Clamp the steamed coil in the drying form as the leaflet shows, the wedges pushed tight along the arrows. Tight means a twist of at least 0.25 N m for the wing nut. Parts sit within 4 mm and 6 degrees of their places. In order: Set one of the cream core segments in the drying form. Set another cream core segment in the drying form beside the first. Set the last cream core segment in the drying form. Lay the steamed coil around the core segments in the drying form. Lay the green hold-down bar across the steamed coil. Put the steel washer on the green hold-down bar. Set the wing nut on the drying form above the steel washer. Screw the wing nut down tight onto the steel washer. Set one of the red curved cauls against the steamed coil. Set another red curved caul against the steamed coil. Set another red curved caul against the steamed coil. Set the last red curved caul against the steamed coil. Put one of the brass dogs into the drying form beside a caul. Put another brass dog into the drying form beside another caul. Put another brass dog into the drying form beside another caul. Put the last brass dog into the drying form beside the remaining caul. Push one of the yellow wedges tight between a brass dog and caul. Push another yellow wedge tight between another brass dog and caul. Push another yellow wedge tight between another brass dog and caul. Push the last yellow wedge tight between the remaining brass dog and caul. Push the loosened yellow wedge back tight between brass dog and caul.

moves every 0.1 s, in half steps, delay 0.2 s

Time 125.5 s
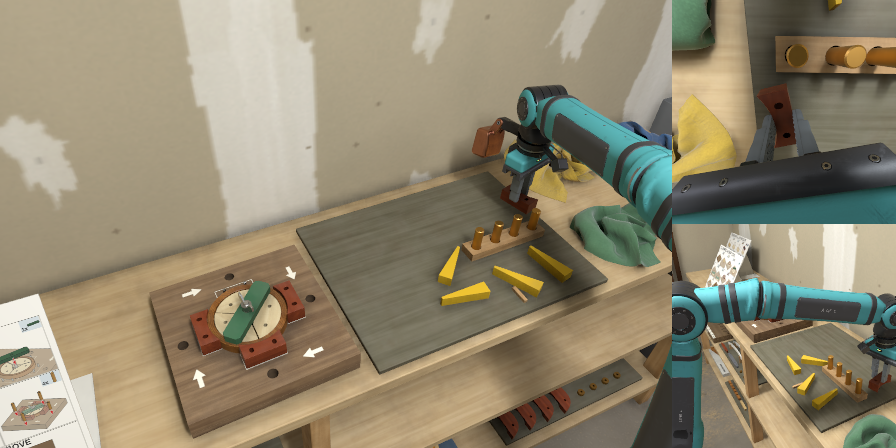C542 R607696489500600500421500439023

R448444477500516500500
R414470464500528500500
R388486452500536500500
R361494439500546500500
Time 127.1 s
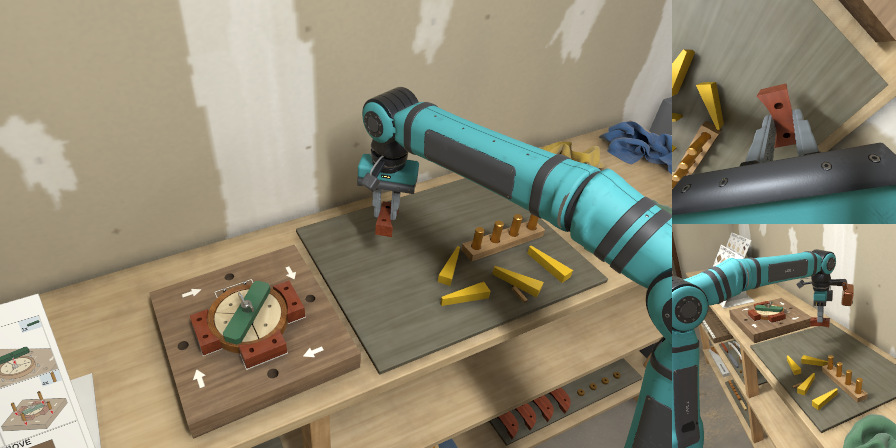C542 R527683456500600501403500526023

R334498431499554503500
R334496431499554503500
R334498431501556502500
R335498432501556502500
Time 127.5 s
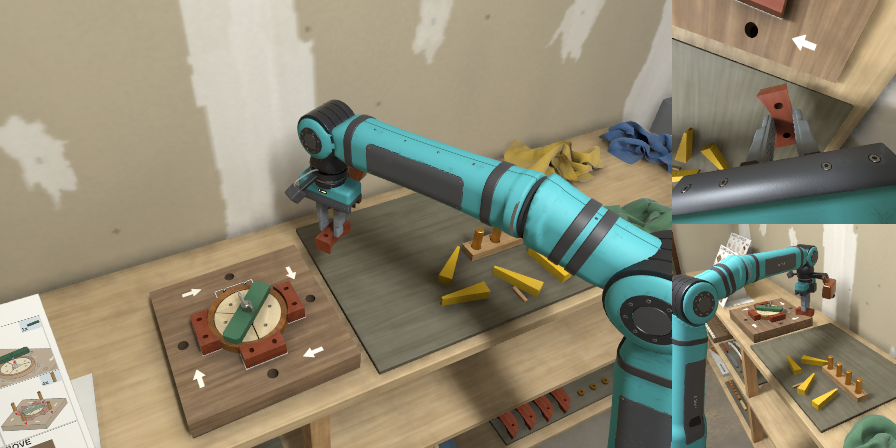C542 R496683443501600500418500558023

R337498433499554503500
R353498438499548503500
R373502446498540501500
R406518458498530501500
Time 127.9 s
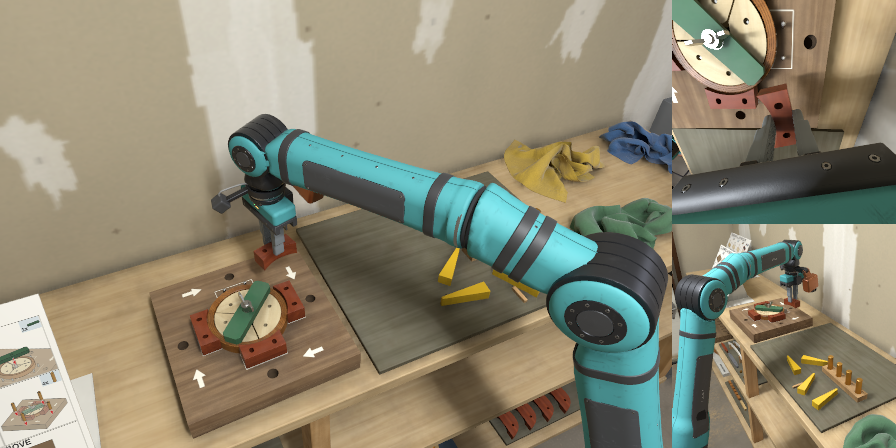C542 R468683432500600501440500580023

R433532471498522501500
R465538484
R485530492501506502500
R498518496
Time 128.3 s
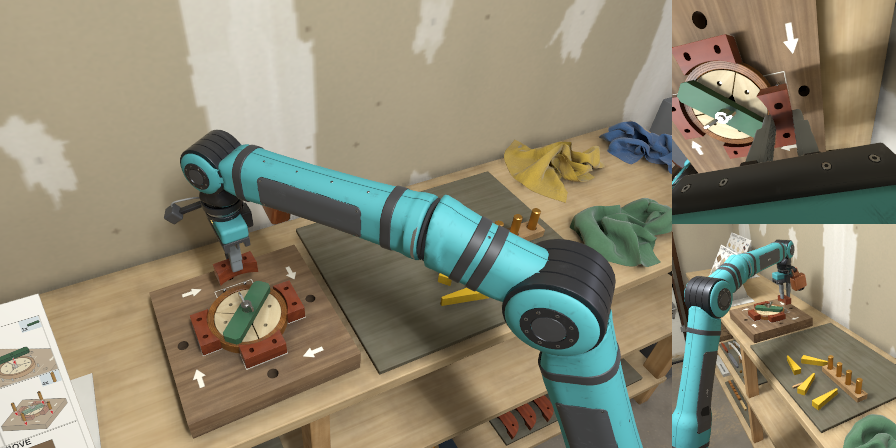C542 R453686425501600500454500589023

R501508497
hold
hold
hold
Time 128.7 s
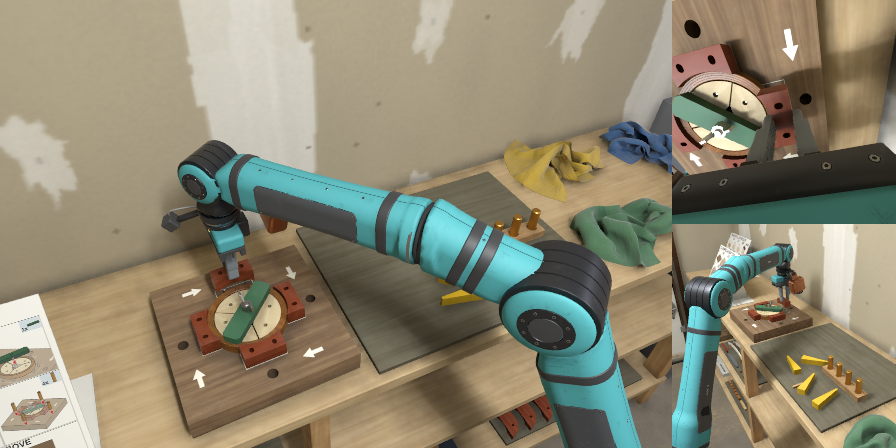C542 R451690424500600500457500590023

hold
hold
hold
R504496500
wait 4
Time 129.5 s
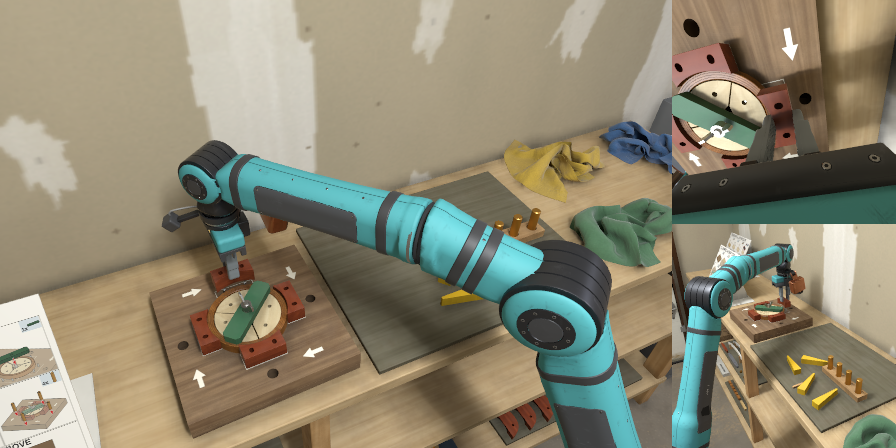C542 R451690425500600500457500590023

R503500496
R503504496
R503510496
R503512496
R504516495
R503516494
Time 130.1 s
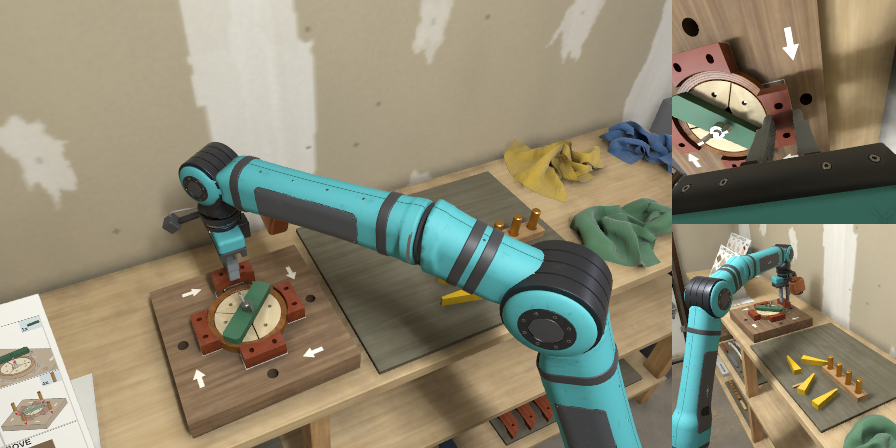C542 R451691424500600500457500590023

R504518495
R503518496
R503514496
R503510496
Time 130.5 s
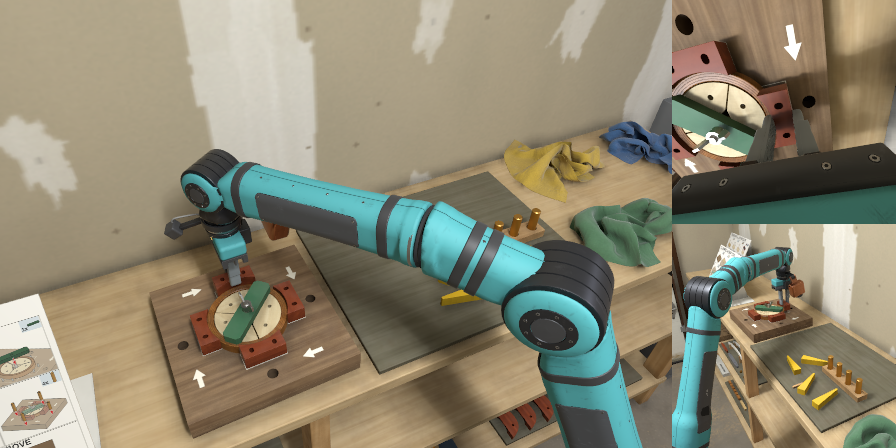C542 R451694424500600500457500590023

hold
hold
hold
R504498498
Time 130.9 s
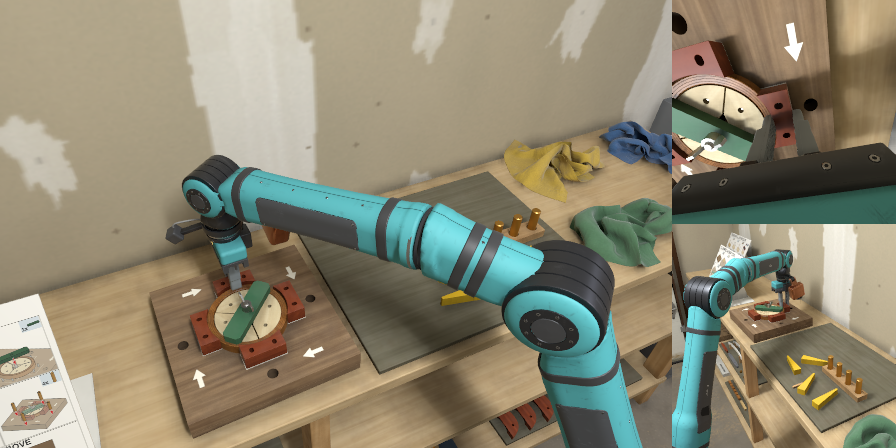C542 R451697424500600500457499590023

hold
hold
R504498498500500500510
R504498498500500500505
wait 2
R502490499
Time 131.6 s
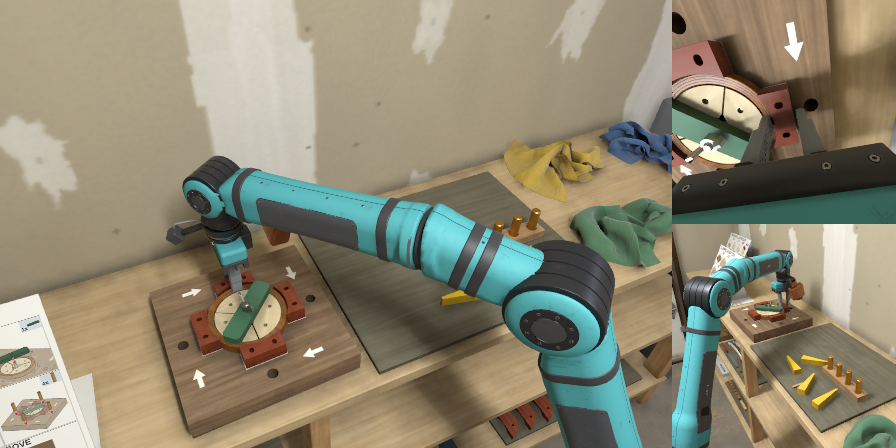C542 R451697424500600500457500590031

R502478499
R509462500500498500500
R521448502500494500500
R547450507500486500500
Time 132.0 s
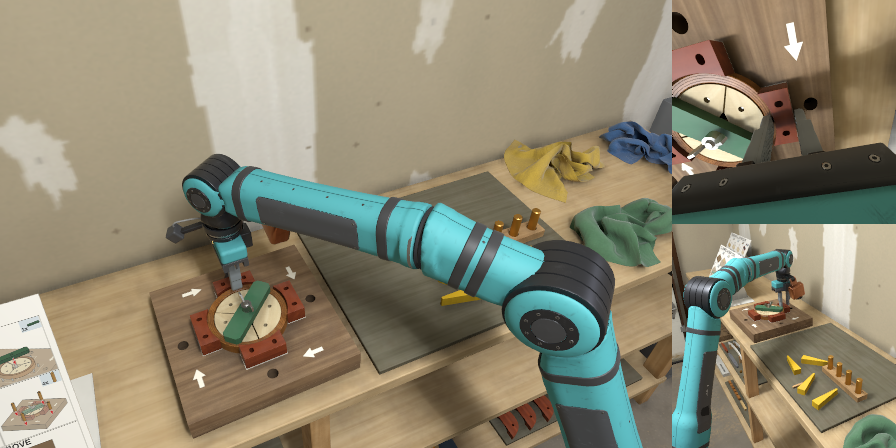C542 R451696424500600500457500590028

R576462517500476500500
R610480526500466500505
R639490534500456500500
R661494538500450500500
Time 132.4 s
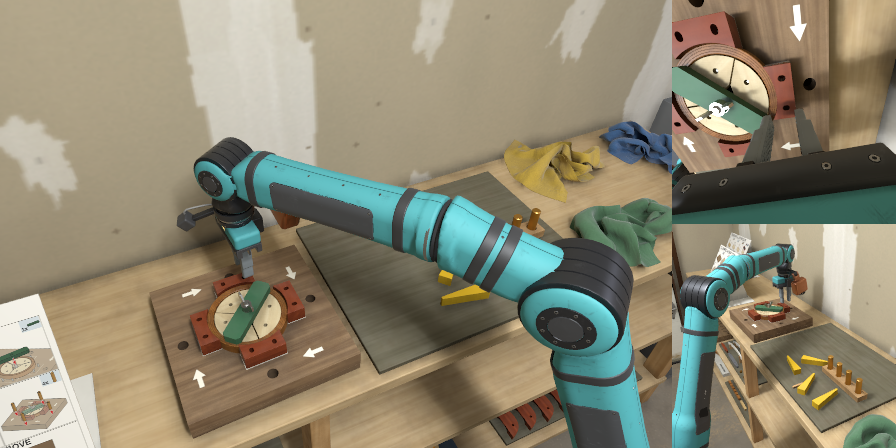C542 R459689426500600500449500586028

R674496541502446499500
R677498542502446499500
R678498543502444499500
R678498543502444499500
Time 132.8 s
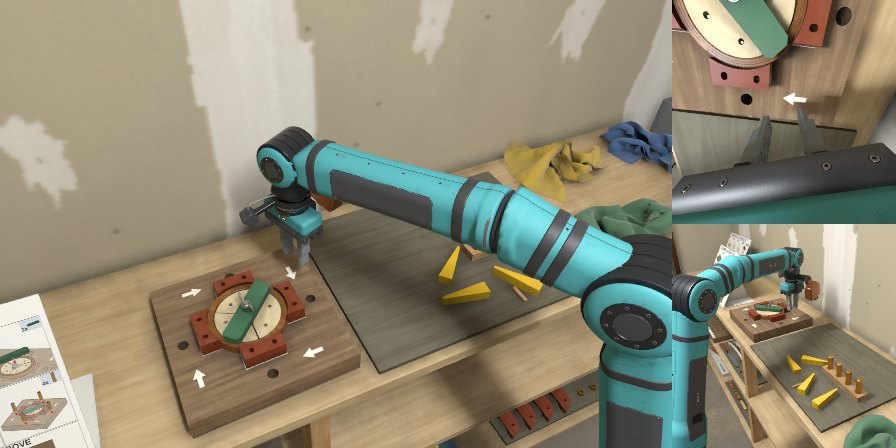C542 R482688432499600500430500571033

R679496543501444497500
R679496543502444499500
R678496543502444499500
R678496543502444499500
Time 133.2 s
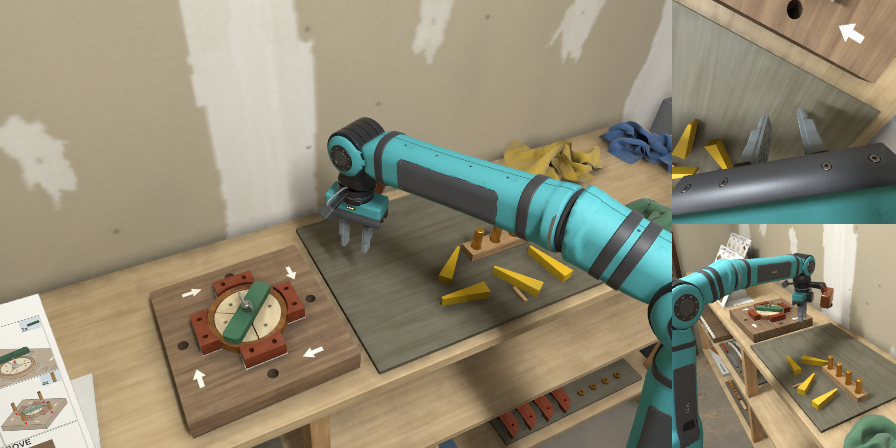C542 R515688440500600500409500541033

R678496543501444497500
R678498543501446497500
R675498543501446497500
R662498540502450499500
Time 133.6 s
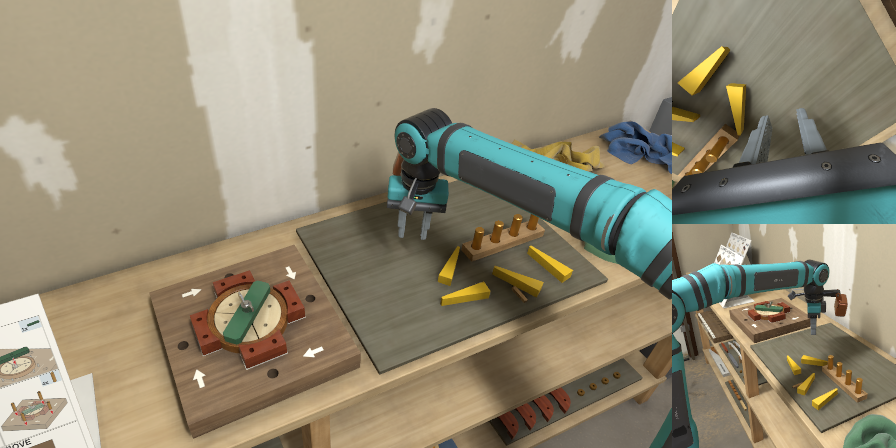C542 R540688447499600500401499514033

R642496535502456499500
R610496526502466499500
R579496518501476497500
R547498512499486498500
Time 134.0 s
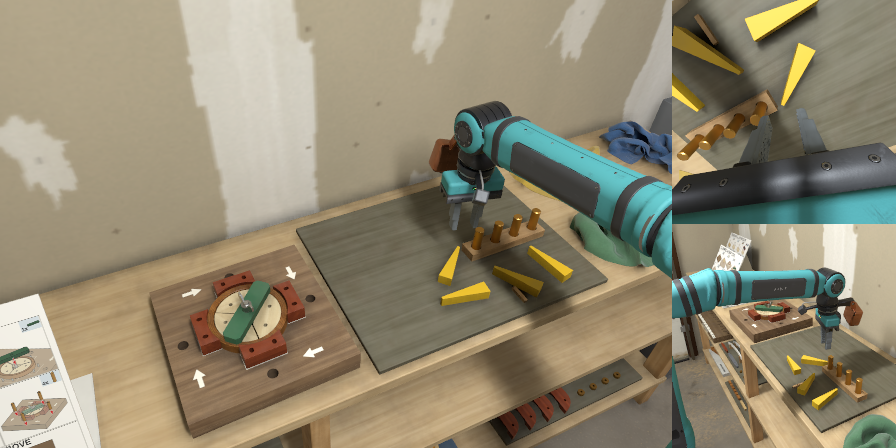C542 R570688454499600500402499482033

R523498506
hold
hold
hold
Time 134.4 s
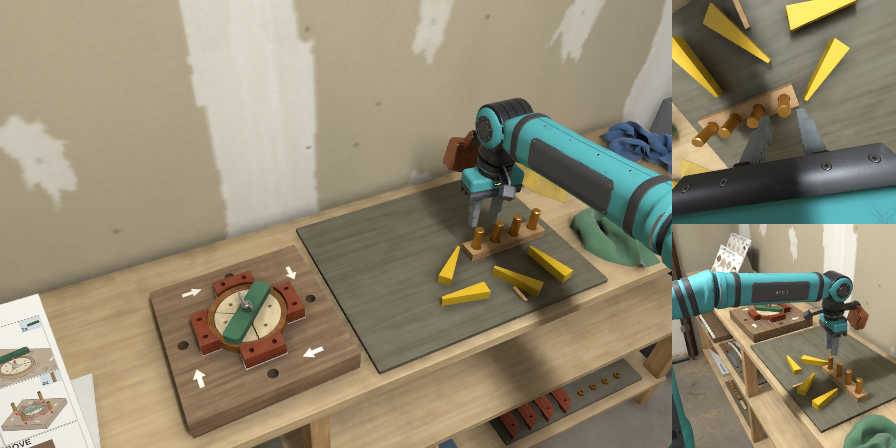C542 R578688456500600500404500474033

hold
hold
hold
R499500498
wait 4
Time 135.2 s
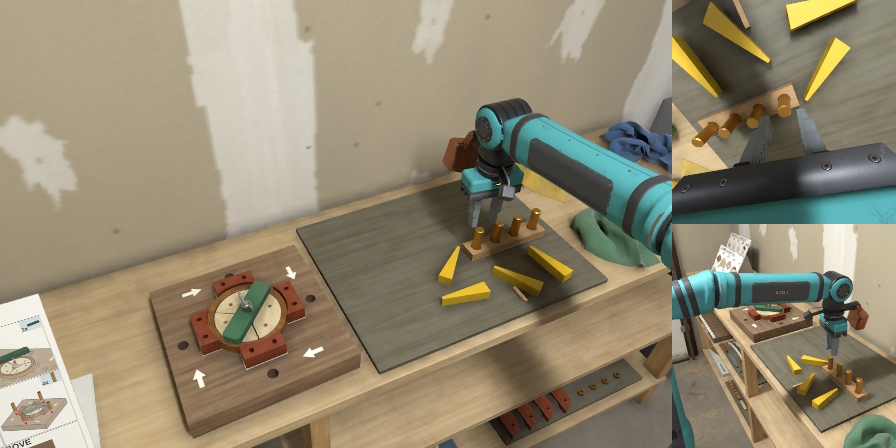C542 R578689456500600500404500474033

R501504497
R501512497
R501528497
R502538499
R502538499
R502530499
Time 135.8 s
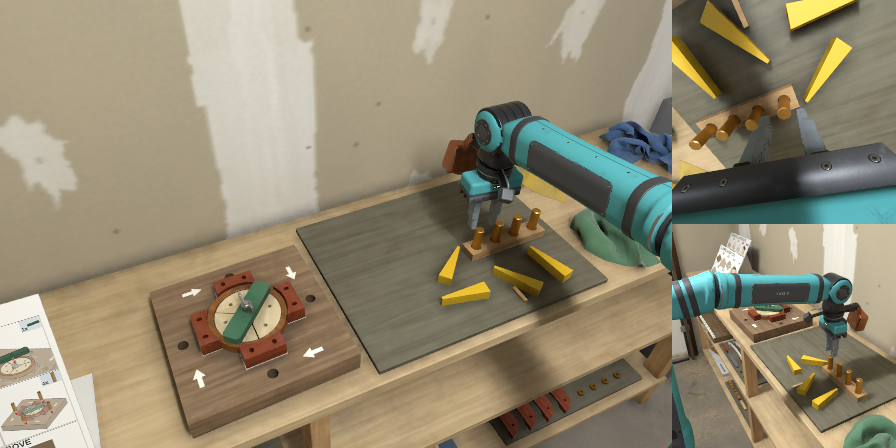C542 R578691456500600500404500474033

hold
hold
hold
R501498497502500499467
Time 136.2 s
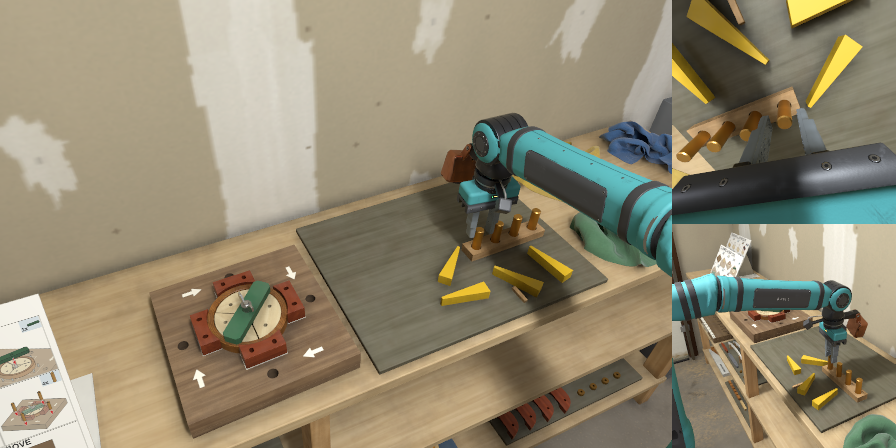C542 R578696456500600500404500474033

hold
hold
hold
hold
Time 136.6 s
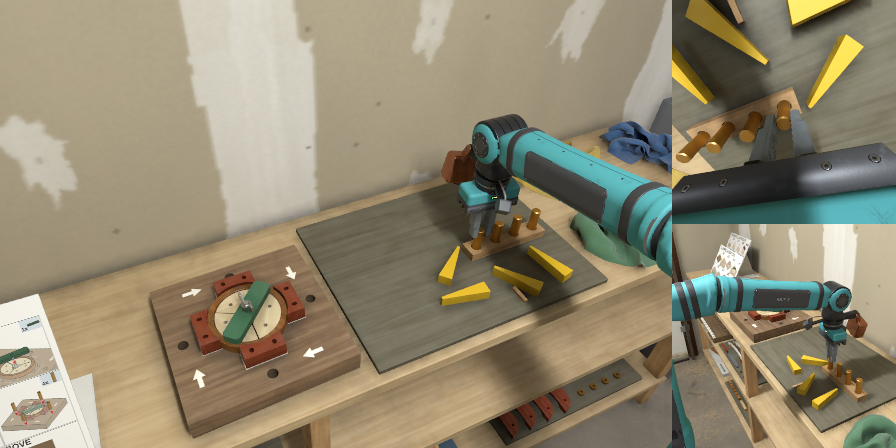C542 R578696456500600500404500474018

hold
R499488498
R499474498
R502446499
R502422499
R501402497
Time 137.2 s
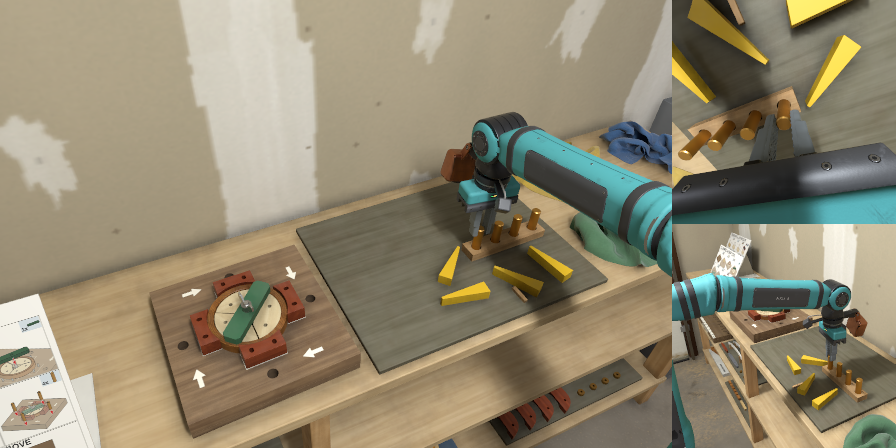C542 R578695456500600500404501474018

R495398496
R481412490
R461434482
R433460470
